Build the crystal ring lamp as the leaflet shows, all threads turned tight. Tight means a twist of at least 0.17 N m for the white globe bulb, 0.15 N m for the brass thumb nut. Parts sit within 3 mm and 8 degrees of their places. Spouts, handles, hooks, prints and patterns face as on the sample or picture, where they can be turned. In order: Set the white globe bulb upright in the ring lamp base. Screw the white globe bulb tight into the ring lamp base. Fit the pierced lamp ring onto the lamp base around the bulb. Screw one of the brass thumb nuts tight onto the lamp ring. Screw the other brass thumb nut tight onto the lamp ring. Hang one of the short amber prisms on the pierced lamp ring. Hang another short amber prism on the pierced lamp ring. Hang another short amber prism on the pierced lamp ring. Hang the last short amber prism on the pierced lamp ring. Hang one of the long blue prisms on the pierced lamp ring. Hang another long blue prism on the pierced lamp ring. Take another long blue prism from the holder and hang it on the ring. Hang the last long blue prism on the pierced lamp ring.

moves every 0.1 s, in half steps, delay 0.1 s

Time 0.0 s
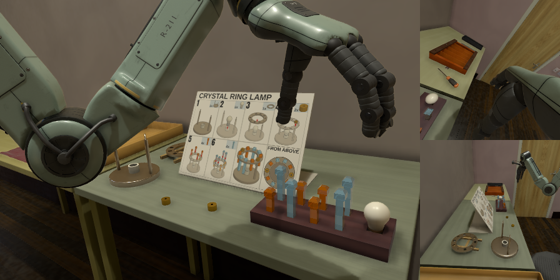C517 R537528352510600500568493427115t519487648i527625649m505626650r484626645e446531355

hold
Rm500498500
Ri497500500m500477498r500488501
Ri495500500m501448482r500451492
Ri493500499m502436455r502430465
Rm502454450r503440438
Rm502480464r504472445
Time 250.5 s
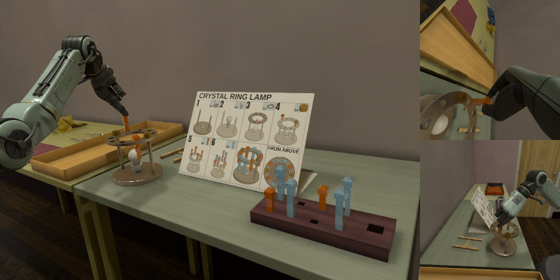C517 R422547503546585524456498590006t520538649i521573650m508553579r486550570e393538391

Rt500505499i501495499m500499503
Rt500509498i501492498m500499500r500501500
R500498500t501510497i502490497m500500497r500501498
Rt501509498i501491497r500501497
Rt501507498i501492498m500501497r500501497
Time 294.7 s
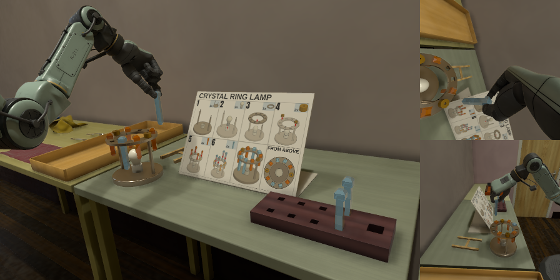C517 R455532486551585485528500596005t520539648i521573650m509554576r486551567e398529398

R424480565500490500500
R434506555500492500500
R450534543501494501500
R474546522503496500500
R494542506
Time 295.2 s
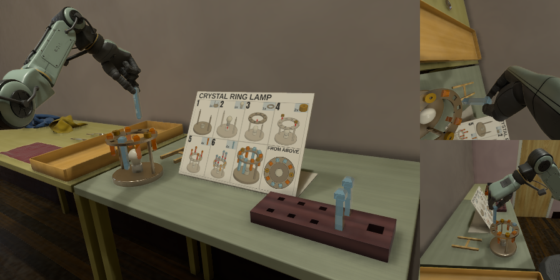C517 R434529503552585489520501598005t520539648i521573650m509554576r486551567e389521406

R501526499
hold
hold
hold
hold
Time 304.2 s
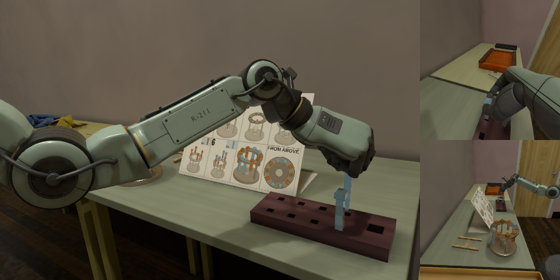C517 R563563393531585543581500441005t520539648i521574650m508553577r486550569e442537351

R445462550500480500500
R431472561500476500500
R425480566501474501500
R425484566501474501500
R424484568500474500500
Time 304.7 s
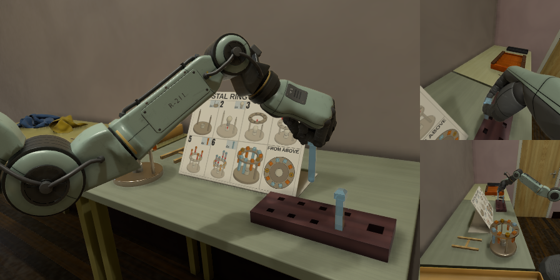C517 R547553407523585548590500457005t520539648i521574650m508554576r486551568e435541353

R422484569500472500500
R424484568500472503500
R425482569501472501500
R424482571501472501500
R424484568500474500500
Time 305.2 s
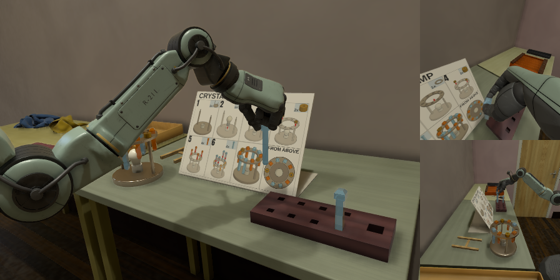C517 R526548426510585552598500481005t520540648i521574650m508554576r486551568e427545357

R424484568500474500500
R424482571501472501500
R425480569501472501500
R425482569500474503500
R425482569500474503500
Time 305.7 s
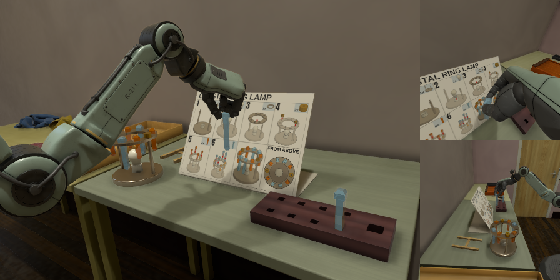C517 R503543446497585553600499507005t520540648i521574650m508554576r486551568e422546363

R425482569500474500500
R424482568500474500500
R424482568501474501500
R425482569501474501500
R426482568500472500500
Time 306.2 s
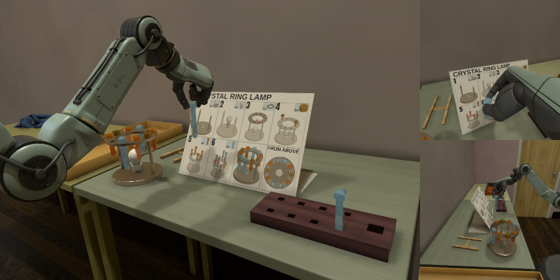C517 R481538465484585550595500531005t520540648i521574650m508554576r486551568e418543371

R425482569500472500500
R425482569501474501500
R424482568501474501500
R424480568501474501500
R426486568500476500500
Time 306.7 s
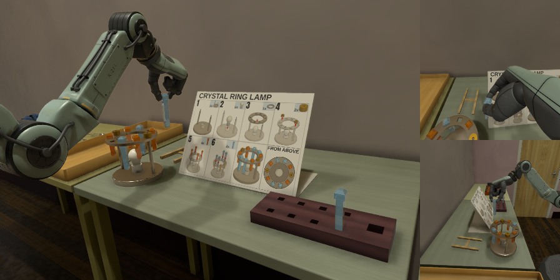C517 R462534482472585545585500552005t520540648i521574650m508554576r486551568e414538381

R429496565501476499500
R445510550503482500500
R473528523501490501500
R494528506
hold
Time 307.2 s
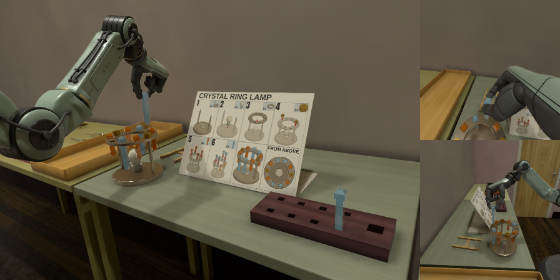C517 R443534499464585538573500569005t520540648i521574650m508554576r486551568e411533389

R501502499
hold
hold
hold
R501500499
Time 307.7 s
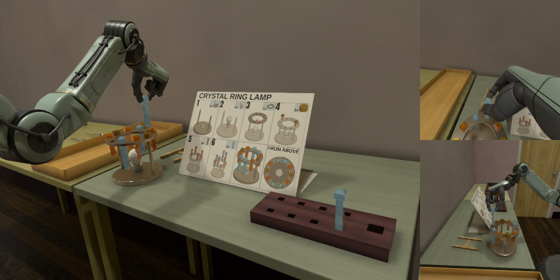C517 R443537499463585538572500569005t520540648i521574650m508554576r486551568e410534388

hold
hold
R499506499499504499500
R497512497499508496500
R497516497500506497500t502508498r500501499
R499518499
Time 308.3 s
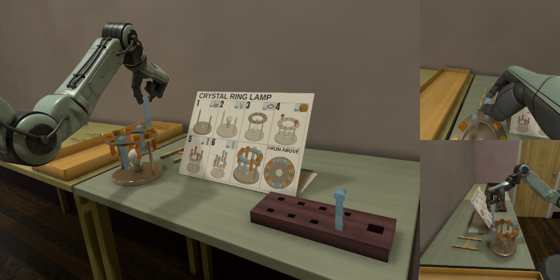C517 R443538499466586539574500567005t520540648i521574650m508554576r486551568e409535387

R500526500
R499538499
R499554499
R499562501
R500558500t499505499i501493498
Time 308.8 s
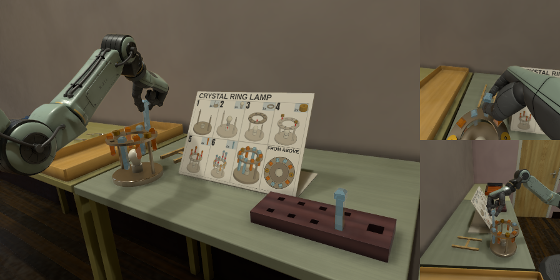C517 R443545498466585539575499566001t522542647i521571649m508554576r486552567e407539385

R500556497
R500546500
R500538500t499504499i501495498
R499532499t500501500i500498500
R499528499t500499500i500501500
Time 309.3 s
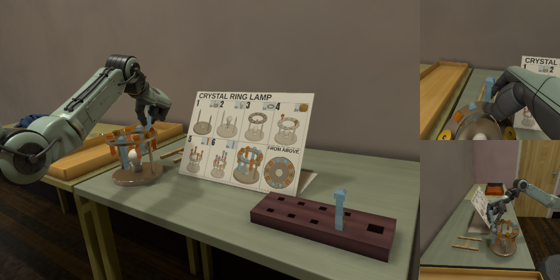C517 R443558499466585540575499566001t522542648i521571649m508554576r486552567e406542381

hold
Rt500499500
Rt500499500i500499500
Rt500497500i500502500
Rt499496500
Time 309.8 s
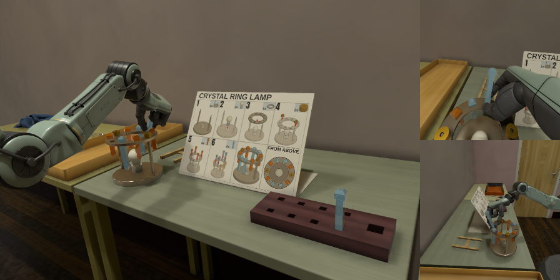C517 R443561498466586539575499566004t522541648i521574650m508554576r486552567e405543380

Rt499496500
R500500500t500499500i500501499
Ri499500499
hold
Rt499499500m500499503r500499504
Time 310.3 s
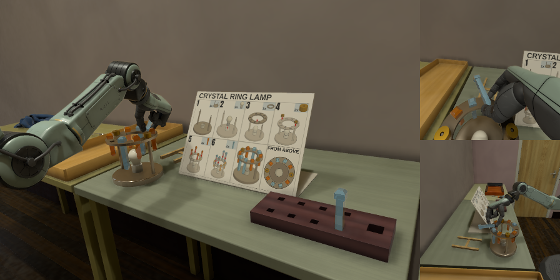C517 R443561498466586539575499566009t522537648i521577649m508554576r486552567e405543380

R500498500t499498501i500501501m500497505r500499506
R500482500t498497501i500502501m500499509r500499506
R501462499m500500505r500499506
R514444486500506500500t499498500m500500503r500499506
R530434468500512500500m500500503r500498505
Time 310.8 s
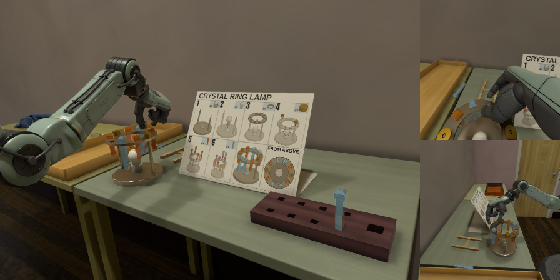C517 R443557498466585539575499566011t520535649i521578650m508552584r487550574e406542381

R548454446499518501500r500499503
R567488428499522501500m500500503
R574508421500524500500i499501500m500500503r500500501
R574510421500526500500
R572510422500526500500m499501502
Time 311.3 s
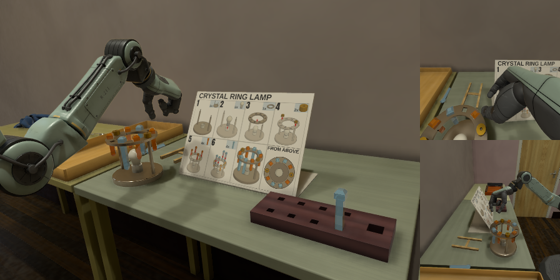C517 R458548483474585545586499552013t520533649i521579650m508552587r487549579e409545375

R572510419499526501500
R572510419499526501500
R572510422500524500500
R572510422499526499500
R572508422499526499500
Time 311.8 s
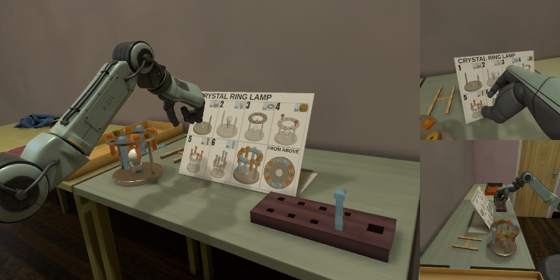C517 R476551463484585550595500531014t520533649i520580650m508552589r487549580e412550364

R572508422500526500500
R571510424500526500500
R571508424500526500500
R571508424500526500500
R572508422499526499500
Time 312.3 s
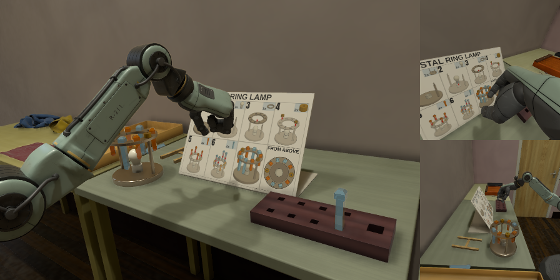C517 R499553439498585553600500504014t520533649i520580650m508552589r487549580e415552356

R572510422499526499500
R571510424500526500500
R571508424500526500500
R571508424499526499500
R571508424499526499500
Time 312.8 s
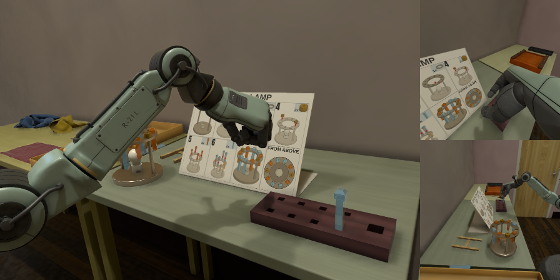C517 R518556419509585552598500482014t520533649i520580650m508552589r487549580e420552350

R571508424500526500500
R572508422500528500500
R572508425499528499500
R572508425499526499500
R567514428499524499500
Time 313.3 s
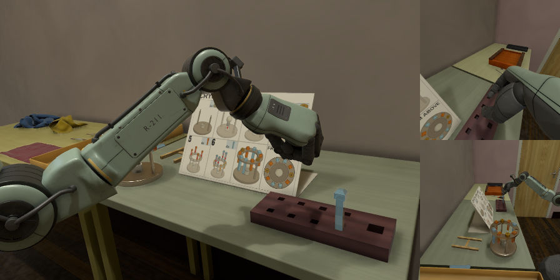C517 R539558398522585548591501458014t520533649i520580650m508552589r487549580e428548346

R564522433499524499500
R542532454499516499500
R519538482500508500500
R503528497i500499500
R499510501
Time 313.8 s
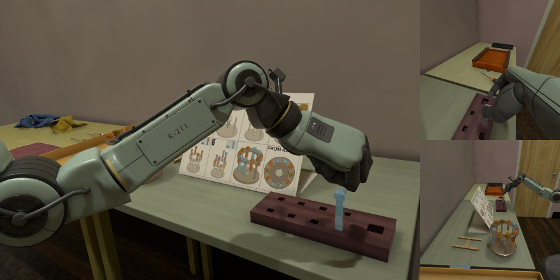C517 R555565381531585543581501441014t520533649i520580650m508552589r487549580e434545343

hold
hold
hold
R499508501
R499516501
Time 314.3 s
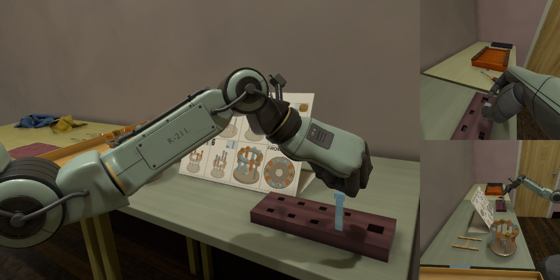C517 R555567381531585543581500441013t520533649i520579650m508552589r487549580e433546343

R500520500
R501520499t499501500i500498500
R500518500t499504500i500495500
R500514500
R500508500t500504500i500495500
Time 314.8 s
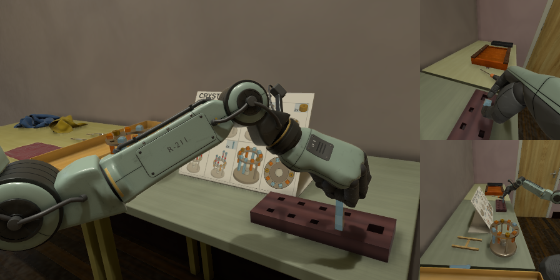C517 R555572381531585543581500441011t519535649i521578650m508552589r487549580e432547343

Rt500501500i500498500
Rt501504499i501495499m500500499r500500499
Rt501508498i501492498m501500496r500500496
Rt501509497i501491497
Rt501510497i502490497m500500496r500500496
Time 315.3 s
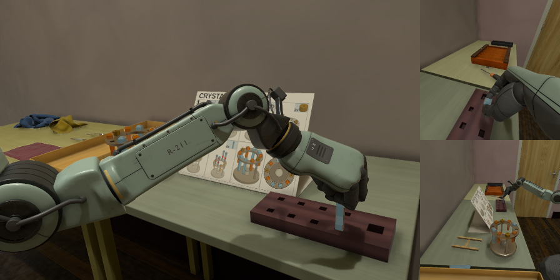C517 R555573381531585543581500441006t519538648i521573650m508553588r487549578e432547343

Rm500500496r500500497
Rm500500496r500500497
R500496500i501491497m500500496r500500497
R500478500t501509498m500500496r500501497
R500458500
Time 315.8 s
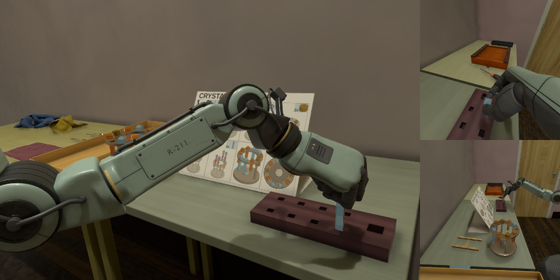C517 R555573381531585543581500441005t519539648i522573650m508553581r487549573e432547343

R500444500m500500497r500501497
R497434500
R490432507500498500500t501510498m500501497r500501497
R478438515500494500500
R456452532500486500500
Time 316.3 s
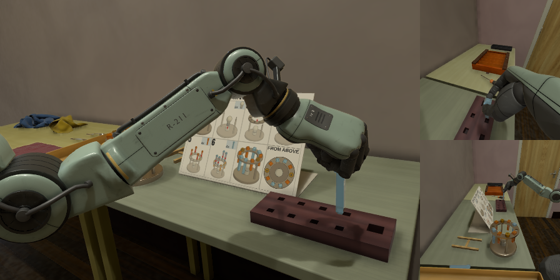C517 R555559381531585543581500441005t519538648i521572650m508553577r487550569e435544344

R434466547500478500500
R421480556500476500500
R417486558500474500500
R415488559500474500500
R415488559500474503500
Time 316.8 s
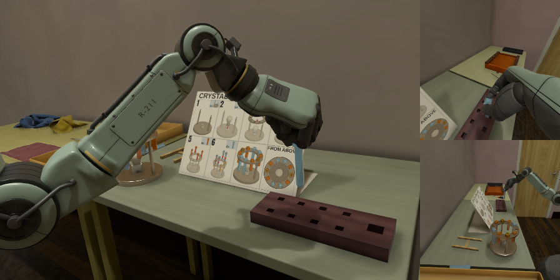C517 R536548394523585548590499457005t519539649i521573650m508554576r487551567e428549346

R415488562500472503500
R415488562501472501500
R417486561501474501500
R415486559500474500500
R417486561500474500500
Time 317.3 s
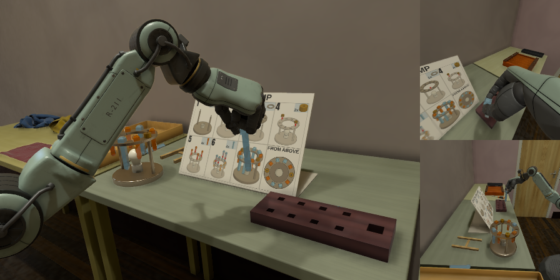C517 R514545409512585552598500478005t519539649i521573650m508554576r487551567e419553349

R415488562500472503500
R417488561500472503500
R417488561501474501500
R415486562501474501500
R414486560501474501500t503510497r500501500
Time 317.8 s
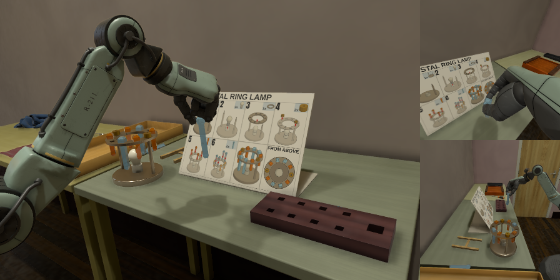C517 R490541426499585553600499503005t519539649i521573650m508554576r487551567e412555353

R417486561500474500500
R417486561499474501500
R417484561501474501500
R417486561501474501500
R417486561501474501500
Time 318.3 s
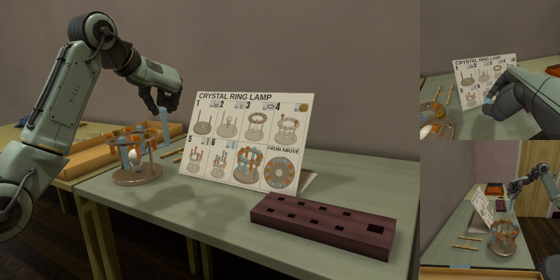C517 R466537443486585551596500527005t520539648i521573650m508554576r487552567e407554359

R417486561501474501500
R417486561500474500500
R417484561500474500500
R417486561501474501500
R418488559501474501500
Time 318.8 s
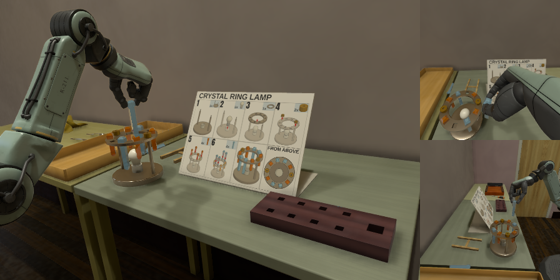C517 R439533461473585545585499552005t520539648i521573650m508554576r487552567e402551368

R421494556501474501500
R428506552500478500500
R454522533500486500500t500509498
R483532511
R499522501
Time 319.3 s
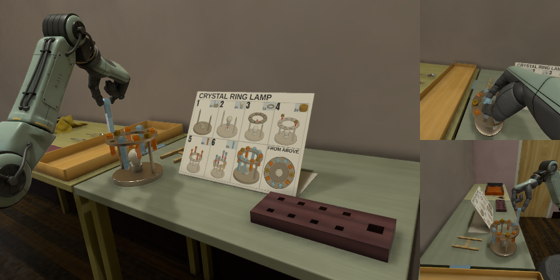C517 R419534475464585538573500569005t520539648i521573650m508554576r487552567e397549375

R501506499501500501500
R501500499
hold
hold
R501504499497502503500
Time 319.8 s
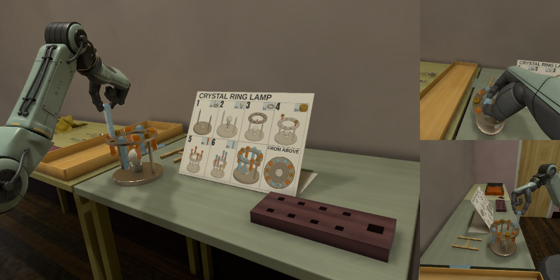C517 R419537476463585538572500569005t519539649i521573650m508554576r487552567e397550373

R500508500494504503500
R500508500
R500508500
R500514500
R500520500
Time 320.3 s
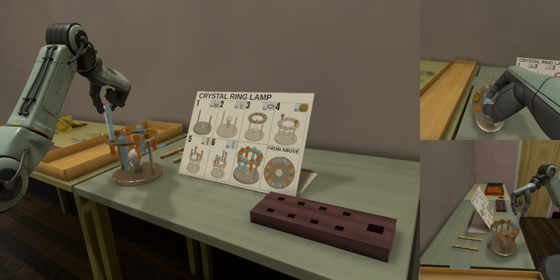C517 R419539476463585537574503568005t519539649i521573650m508554576r487552567e396550373

R500526500t502510497i501491498
R500534500
R500542500
R499548499
R499550499
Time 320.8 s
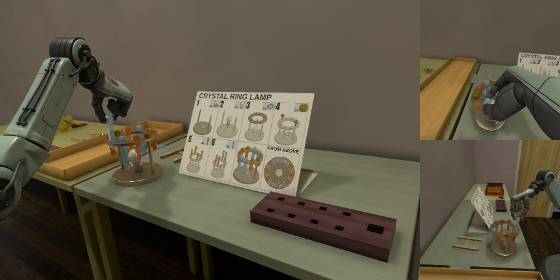C517 R419547476463585536573503568005t520539648i521573650m508554576r487552567e395553369

R500550500t501507498i501492498
R500540500
R501528499t501505498i501494498
R501522499t500502500i500498500
R500518500t500501500i500501500
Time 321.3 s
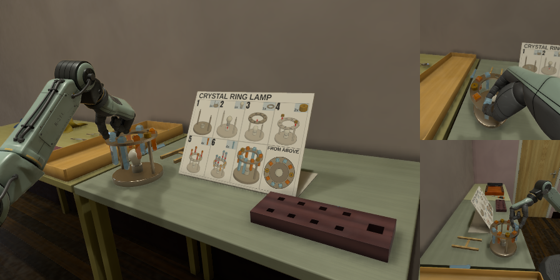C517 R419559476463585537573503568005t520539648i521573650m508554575r487552567e392556363

Rt501500500
Rt500499500i500501500
Ri500501500
Rt500497500i500503500
Rt500496500i499504500
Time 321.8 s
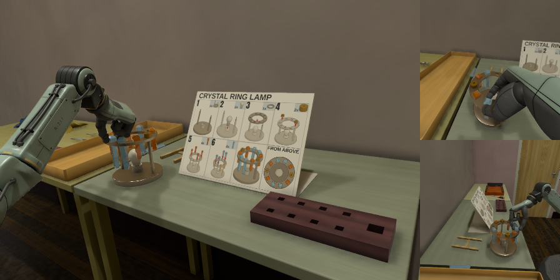C517 R419562476463585537573503568008t520537649i521575651m508554575r487552567e392557362

hold
Rt500499500m500500502r500498505
R500488500m500499509r500497507
R500470500t500501500i500499500m500499506r500497508
R493450510499500499500t500497500i500502499m500497507r500499507
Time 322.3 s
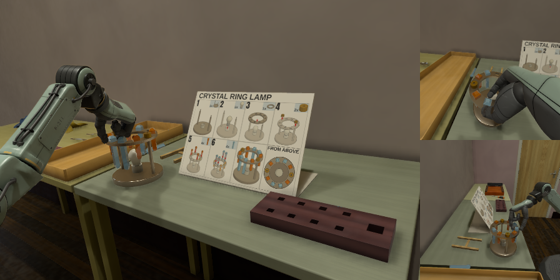C517 R419561476463585537574503568013t519534649i520579651m508553578r487549572e392557363

R481436524496498496500t500494500i499506499m500498505r500500505
R465454547493494493500t500490500i499509500
R450490570490490490500t500489500i499511500m500500503
R440514579488490487500t500489500i500511500m500501502r500500501
R440518579489490486500t500489500i500511500
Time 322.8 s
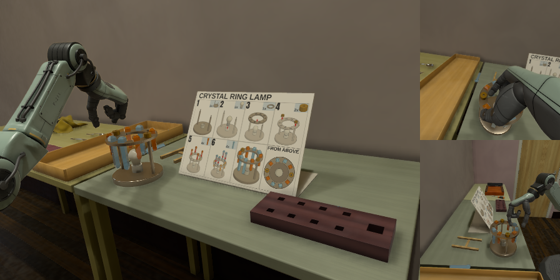C517 R412550485466589531571502571025t519525649i519588650m508550587r487548579e392549376

R440518579490490487500t500489500i500511500m499502502
R440518579492490486500t500488500i500511500
R442520578490490484500t500488500i500511500
R442520578492490486500t500488500i500511500
R448534570493490487500t500489500i500511500
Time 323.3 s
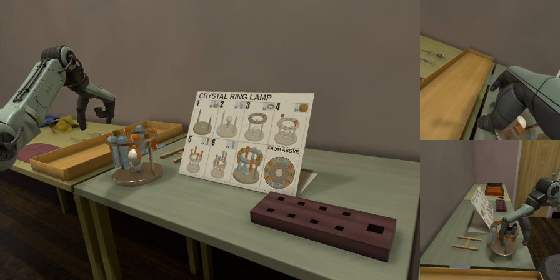C517 R397555505475595519564502577050t519509649i519604650m508552590r487548580e384537393

R458554554495492489500t500489500i500511500
R474572533499496493500t500490499i500510499
R491584511t500491498i500508498
R500576500
R503554497
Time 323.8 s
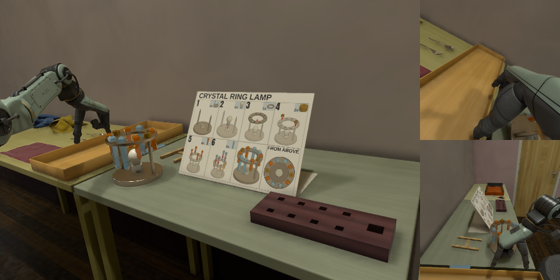C517 R386572520483598511559501581078t519490648i519623649m507553590r487548580e378529401

R501528499
R501510499
hold
hold
R500500500
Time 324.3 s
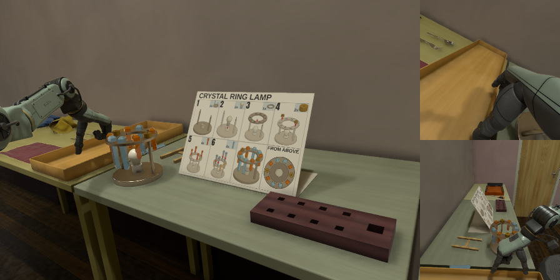C517 R386579519483598512559500581081t519487647i519622649m507553590r487548580e378531400

hold
B503500500
B510500500
B521500500
B532500500
B542500500
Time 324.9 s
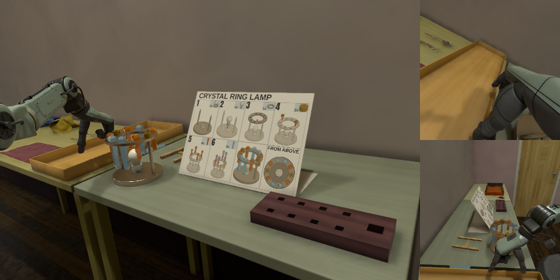C517 R389579522483598513559500581081t519487647i519622649m507553590r487548580e382531402

B549500500
B553500500
B555500500
B555500500
B553500500
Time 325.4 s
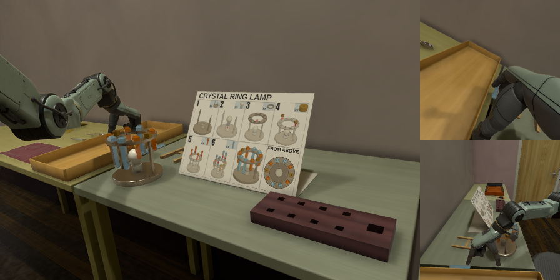C517 R409579537483598512559500581081t519487647i519622649m507553590r487548580e404531419

B549500500
B542500499
B534500499
B523500500
B512500500
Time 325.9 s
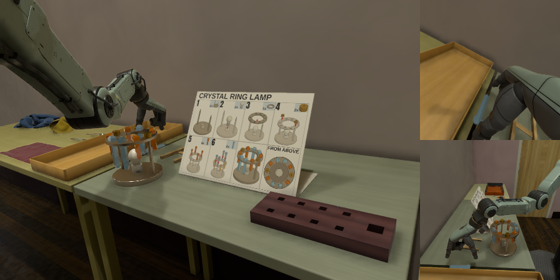C517 R432579554483598512559500581081t519487647i519622649m507553590r487548580e424531434

hold
hold
hold
hold
hold
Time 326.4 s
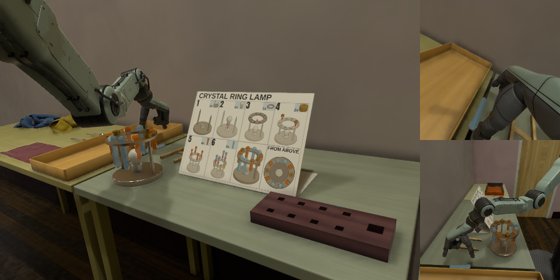C517 R434579556483598512559500581082t519487647i519623649m507553590r487548580e426531436

hold
hold
hold
hold
hold
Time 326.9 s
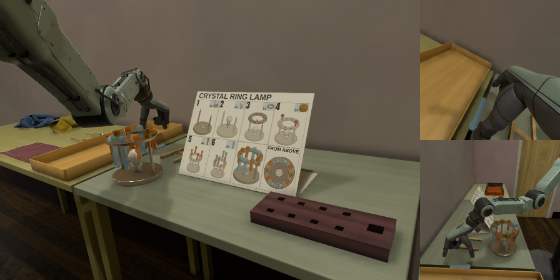C517 R434579556483598512559500581082t519487647i519623649m507553590r487548580e426531436

hold
hold
hold
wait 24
R500514500
R499530501
